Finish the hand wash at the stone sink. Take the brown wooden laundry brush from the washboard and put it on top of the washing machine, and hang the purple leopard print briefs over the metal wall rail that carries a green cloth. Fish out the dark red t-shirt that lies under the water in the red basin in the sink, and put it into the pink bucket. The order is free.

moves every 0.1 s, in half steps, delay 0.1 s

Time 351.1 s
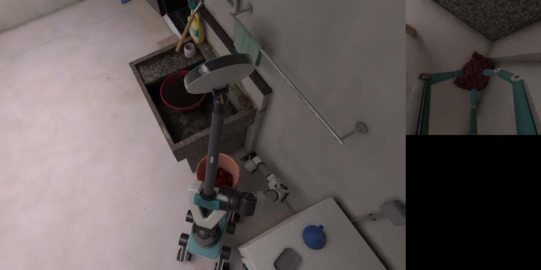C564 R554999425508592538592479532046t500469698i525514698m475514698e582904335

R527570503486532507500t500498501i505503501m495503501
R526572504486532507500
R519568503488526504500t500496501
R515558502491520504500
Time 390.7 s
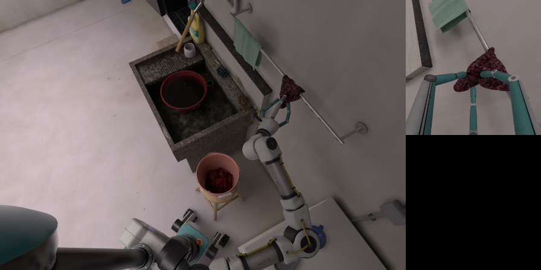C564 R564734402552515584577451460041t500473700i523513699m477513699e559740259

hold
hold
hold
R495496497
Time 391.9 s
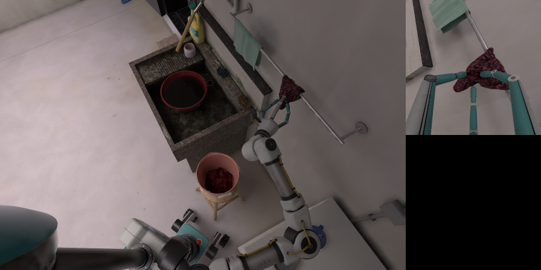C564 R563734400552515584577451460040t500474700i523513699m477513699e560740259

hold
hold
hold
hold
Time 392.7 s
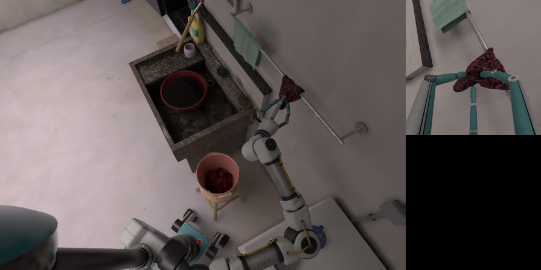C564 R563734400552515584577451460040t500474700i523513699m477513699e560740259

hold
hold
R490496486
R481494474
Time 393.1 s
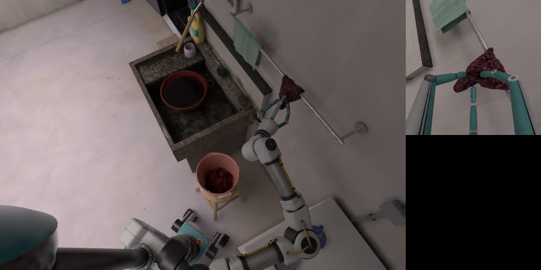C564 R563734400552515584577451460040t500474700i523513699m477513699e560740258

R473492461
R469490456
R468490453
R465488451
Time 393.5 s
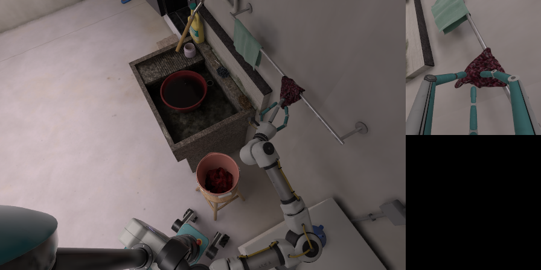C564 R560733395552514584577451460040t500474700i523513699m477513699e561740255

R461488442
R453484429
R444484417
R439480406
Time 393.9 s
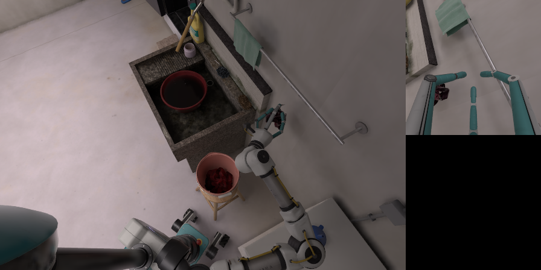C564 R554731385552514584577451460040t500474700i523513699m477513699e563739249

R437482405
R441482410
R451486428
R462488447
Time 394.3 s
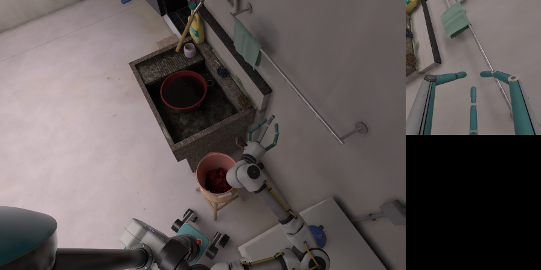C564 R544729370552514584577451460040t500474700i523513699m477513699e564737243

R476492471
hold
hold
hold
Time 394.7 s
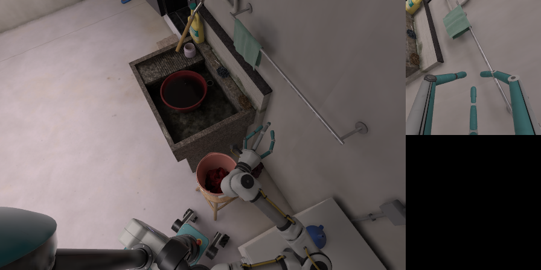C564 R541728365552514584577451460040t500474700i523513699m477513699e564737242

hold
hold
R499516497497500501500t500495500i504503500m496502500
R502538494492500505500
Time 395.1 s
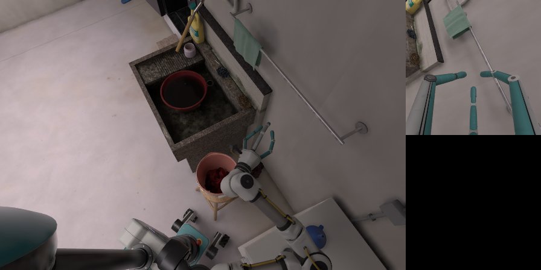C564 R541728365552515584577451460041t500473700i523513699m477513699e564737242

R506570490486500507500e502512471
R509594487481500511500
R512620484476500515500
R516638482472500518500m499500500
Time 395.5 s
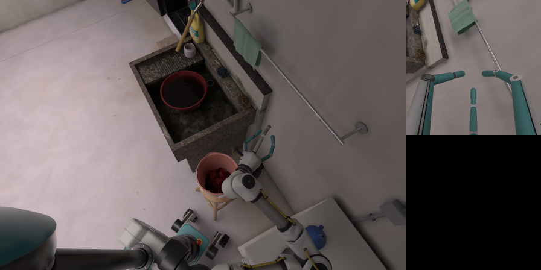C564 R543740363552523582579451464050t500469700i527516699m473515700e564739238

R519648481469500518500
R519650481469500518500
R518652483469500518500
R516652482469500518500
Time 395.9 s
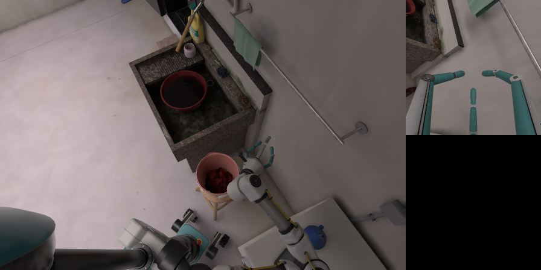C564 R546765360548542577584454472050t500469700i527516699m473515700e564746233

R518652483468500520500
R518652483468500520500
R518652483468500520500e497524486
R518652483469500518500e495526492
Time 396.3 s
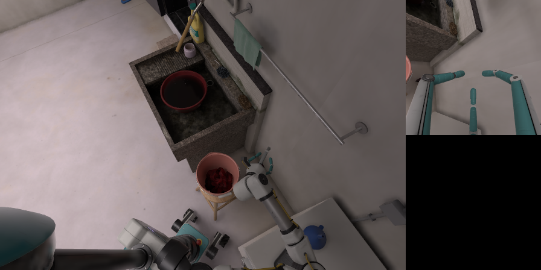C564 R549792357543559568589460479050t500469700i527516699m473515700e563752231

R518644483470500517500
R517634485473500516500
R513614487477500514500
R511590490482500513500
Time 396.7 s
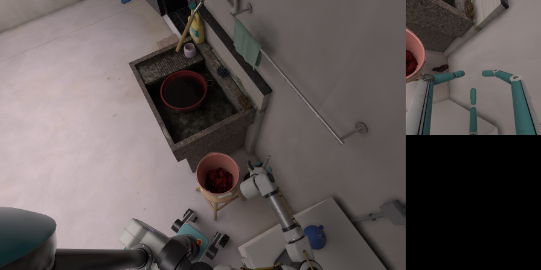C564 R552817353536573557593465485050t500469700i527516699m473515700e562756232

R506554494488500507500
hold
R497506498
hold
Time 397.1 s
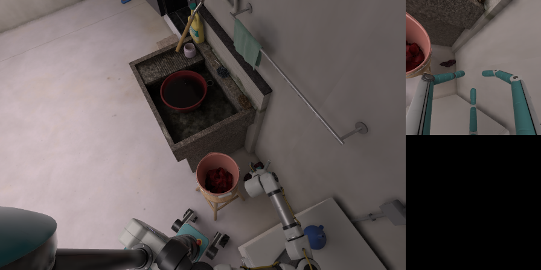C564 R553826352533579552594469487050t500469700i527516699m473515700e562758232

hold
hold
B503498504
B512493514
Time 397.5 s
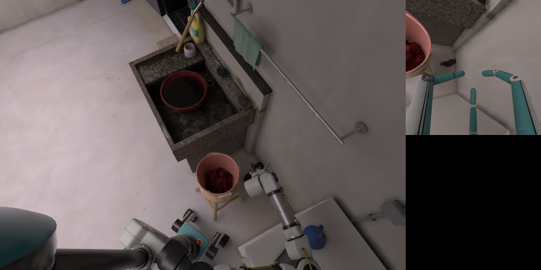C564 R553827352533579552594468487050t500469700i527516699m473515700e562758233

B526487530
B539480544
B548475556
B554472562
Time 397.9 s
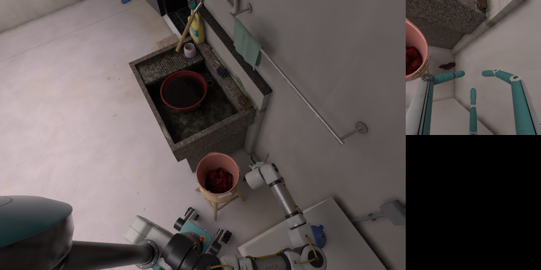C564 R554827370528579555595468496050t500469700i527516699m473515700e577758255

B556472564
B553474561
R492496502 B546478553
B535483541
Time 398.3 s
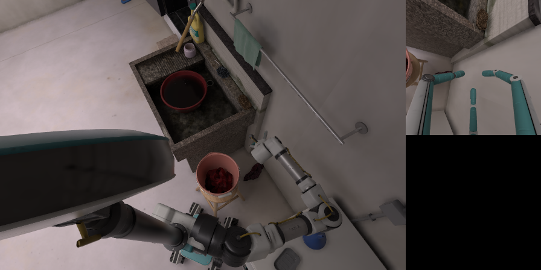C564 R554827403518579559594469513050t500469700i527516699m473515700e595758294

B522489526
hold
hold
hold
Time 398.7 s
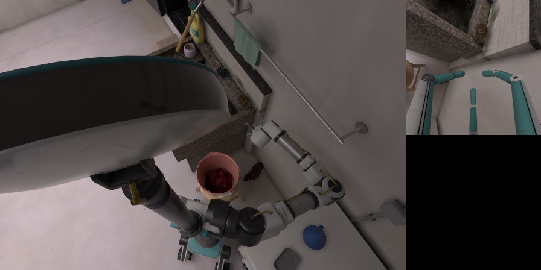C564 R551827415514579560593469519050t500469700i527516699m473515700e598758305

hold
hold
hold
hold
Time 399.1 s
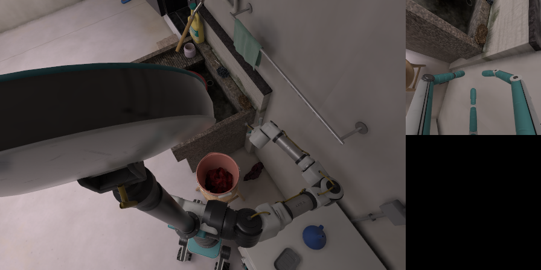C564 R550827415515579560593468519050t500469700i527516699m473515700e598758304

hold
hold
hold
R498518499497500501500
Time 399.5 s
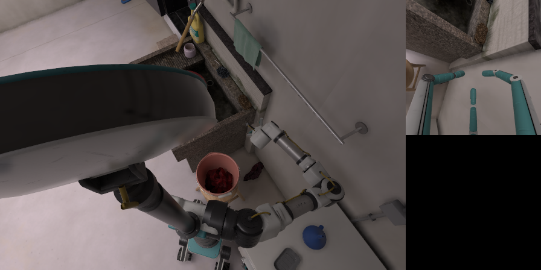C564 R551827415515579560593468519050t500469700i527516699m473515700e598758304

R499540497496498500500
R502578497492498502500
R504604498490496501500
R507630497487496501500
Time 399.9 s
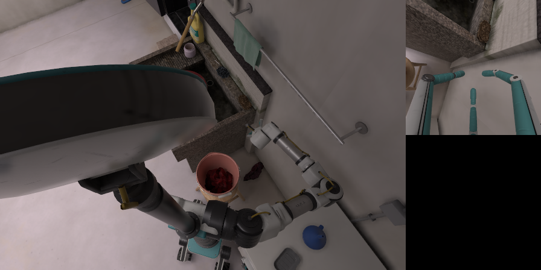C564 R551834414514580558593470520050t500469700i527516699m473515700e597761305

R507648497485496502500
R505658496483496504500
R507662497483496504500
R506662494485496502500
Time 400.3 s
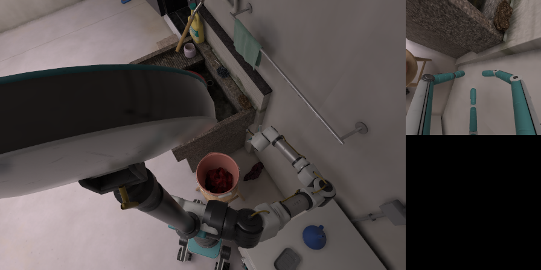C564 R552859414511585551593473525050t500469700i527516699m473515700e592770308

R508662495485496502500
R506662494485494502500
R507662497485494502500
R507656497485496502500
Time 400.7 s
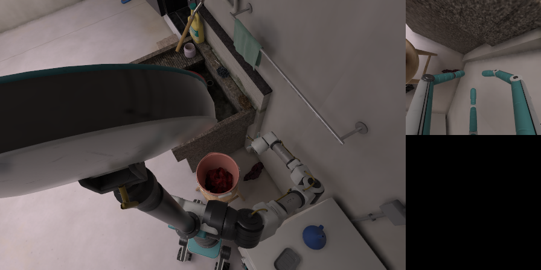C564 R554886413509590543593477530050t500469700i527516699m473515700e583780313

R507644497486496503500
R505620496489498502500
R505594496492498502500
R502558497
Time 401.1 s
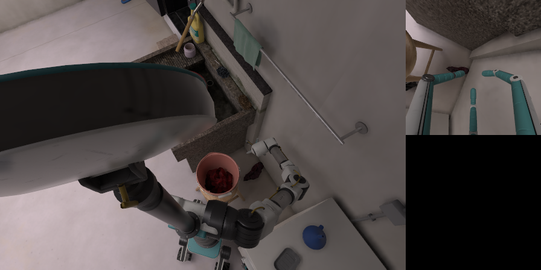C564 R555910412506593535592481534050t500469700i527516699m473515700e572790318

hold
hold
hold
hold
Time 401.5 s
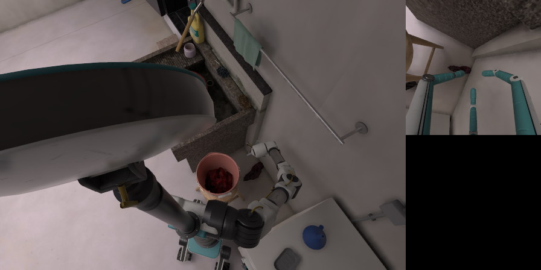C564 R555916412506594534592482534050t500469700i527516699m473515700e569792319

R498498499
R498502499
R498510499498500499500e498512506
R497520498e500520507
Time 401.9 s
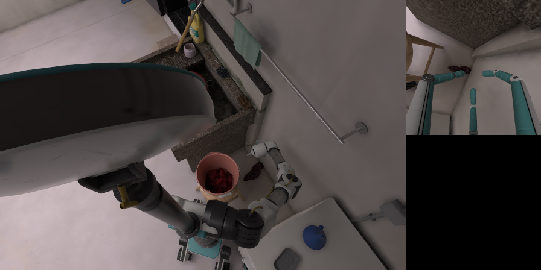C564 R555916412506594534592482534050t500469700i527516699m473515700e569792319

R497530498e504532505
R498536499e503540502
R498544499e504548500
R498552499e503554502
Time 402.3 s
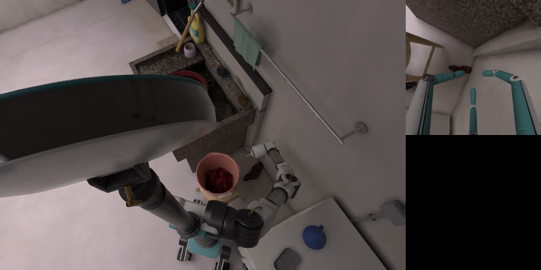C564 R555922412506594533592482534050t500469700i527516699m473515700e570798320

R497560498e502560504
R498568496e498566503
R498564496e501562503
R498562496e502560504
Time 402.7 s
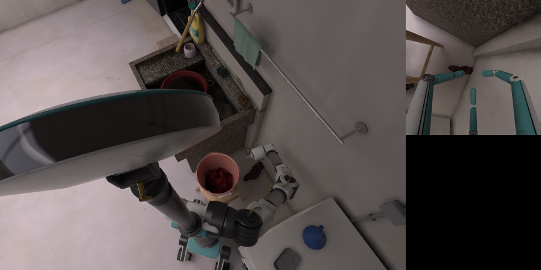C564 R555932411506594533592482534050t500469700i527516699m473515700e570808321

R498554499e507558504
R499554497e510558504
R498552499e510558504
R497550498e512556503
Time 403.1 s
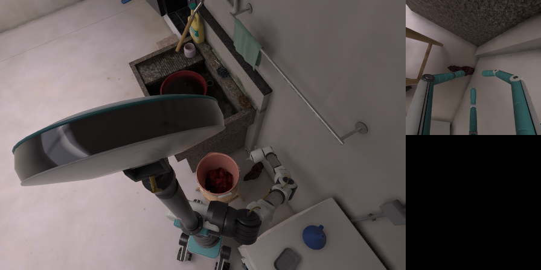C564 R555942411506594533592482534050t500469700i527516699m473515700e571817321

R497552498499500502500e511558505
R498556496e511558505
R498556496e511560505
R498554496e514558504
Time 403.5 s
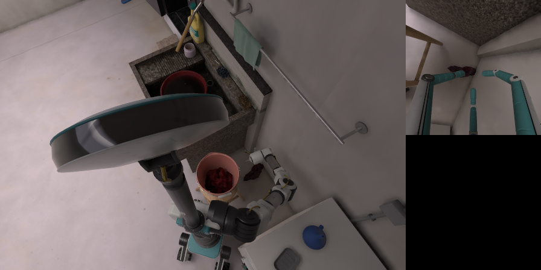C564 R555951411505594533592483534050t500469700i527516699m473515700e573826322

R499554497e514558504
R497554498e513558506
R499554497e513558506
R498552496e514558504
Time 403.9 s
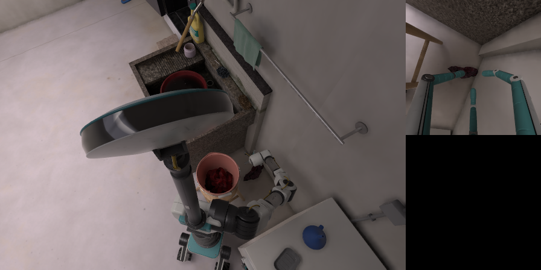C564 R555961411505594533592483534050t500469700i527516699m473515700e576835323

R499550497e516558505
R497550498e516558505
R498550499e515558507
R498552496e515558507
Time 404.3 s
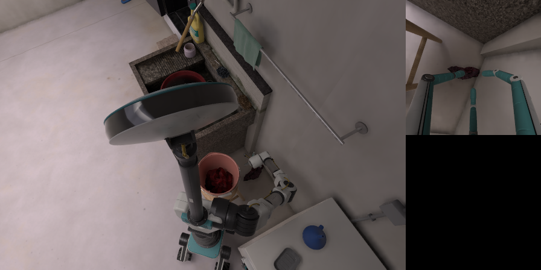C564 R554969410505594533592483534050t500469700i527516699m473515700e579844323

R499552497498500499500e515558507
R497554498e515560507
R498552499e516560508
R499554497e517562506
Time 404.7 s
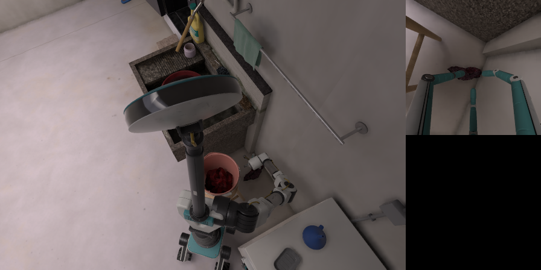C564 R554979410506595532592483535050t500469700i527516699m473515700e581854324

R499554497e517562506
R498556499e516564505
R498552499e517562506
R498554499e516564505
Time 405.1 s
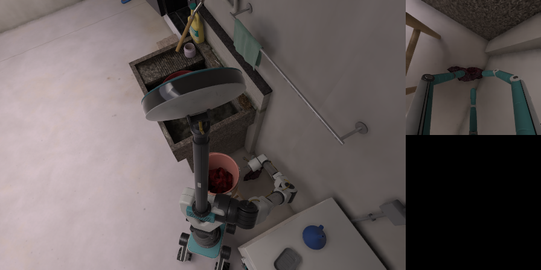C564 R554988410506595532592483535050t500469700i527516699m473515700e584864325

R498552499e518562505
R498552499e516564505
R500548500e518562505
R500550500e517564504
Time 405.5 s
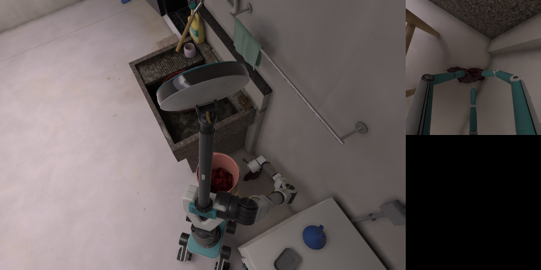C564 R554997410505595532592483535050t500469700i527516699m473515700e587874326

R500552500e516564505
R499552502e514564504
R499548502e514562504
R501546503503500499500e515562502
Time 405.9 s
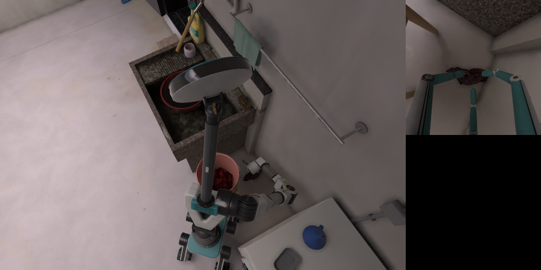C564 R554999410505595532592483535050t500469700i527516699m473515700e590884326

R501542503e515560502
R501538503e516558501
R501528506e515550502
R500520504e509540501
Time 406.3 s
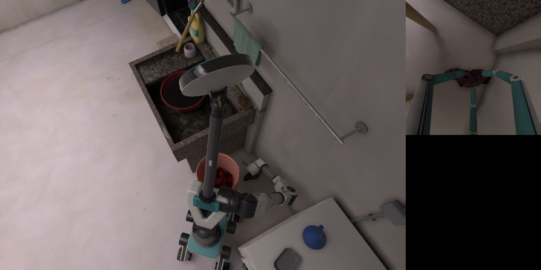C564 R555999411505594533592483535050t500469700i527516699m473515700e593893326

R500512504e504526500
R501502503501500498500
R500500500
hold
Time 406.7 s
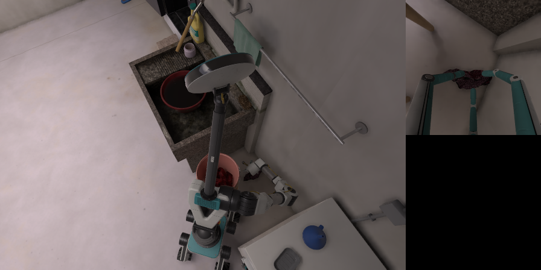C564 R555999412506594533592482535050t500469700i527516699m473515700e594896326

hold
hold
hold
hold
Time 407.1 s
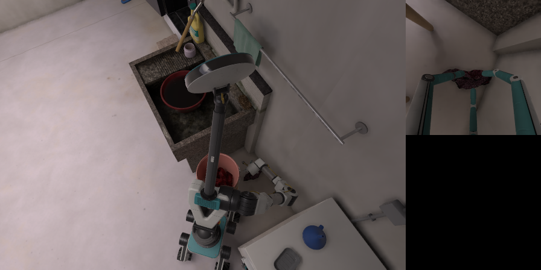C564 R555999412506594533592482534050t500469700i527516699m473515700e594896326

R494514491494500501500t500501500m501500500
R489532484489500502500t500511497i487493497m513493497
R482556472481502504500t500503500i499499500m502499500
R478578464473504504500t500507499i493496499m508496499
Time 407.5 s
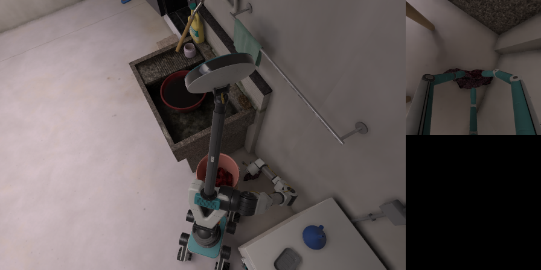C564 R554999410505595530592484535035t500475698i520512698m480512698e592898328

R476600456468504506500t500497501i504502501m496502501
R473614457466504505500i502501501
R479614463473504504500
R484604473482502503500
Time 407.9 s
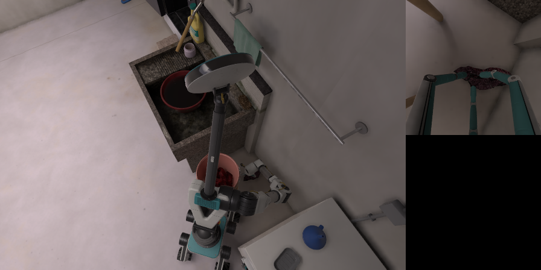C564 R550999403503599513593493535041t500473699i523513699m477513699e582905335

R491582485
R495560492496500500500
hold
R498514499
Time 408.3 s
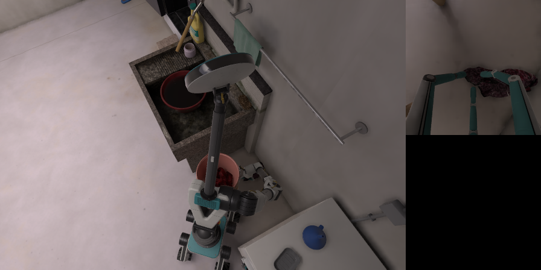C564 R548999400502600507594496535042t500473699i523514699m476513699e573911338

hold
hold
hold
hold
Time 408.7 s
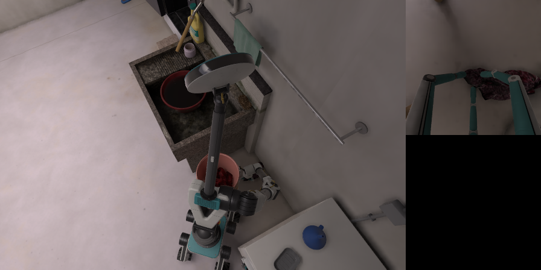C564 R548999400502600507594496535042t500473699i523514699m476513699e572911339

hold
R501496498
R503496499
hold
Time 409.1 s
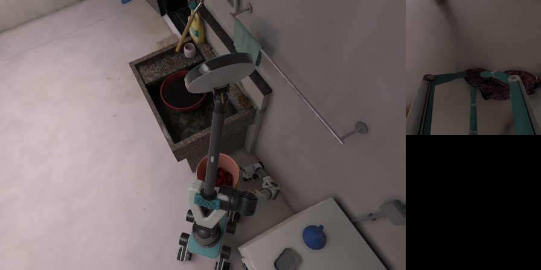C564 R548999400502600507594496535042t500473699i523514699m476513699e572911339

hold
hold
hold
R501500498
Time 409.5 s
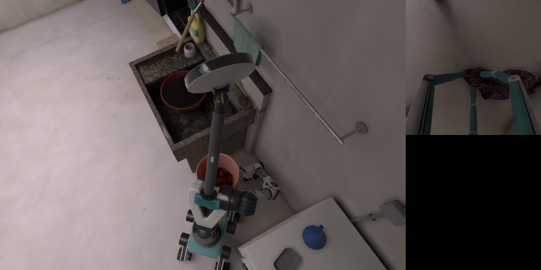C564 R549999400502600507594496535042t500473699i523514699m476513699e572911339

R501504498
R501508498
R500510500
R500512500
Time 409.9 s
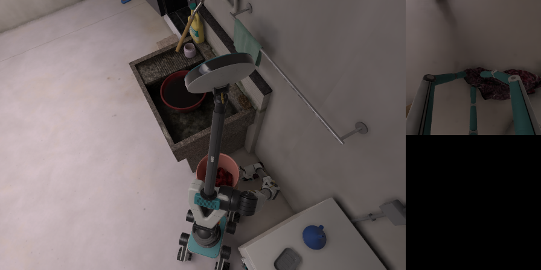C564 R549999400502600507594496535042t500473699i523514699m476513699e571911339

R500512500
R500512500
R500512500
R500512500
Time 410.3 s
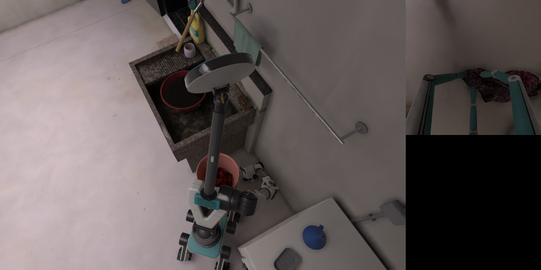C564 R549999400502600507594496535042t500473699i523514699m476513699e568913340

R500512500
R498512499
R500512500
R501496498
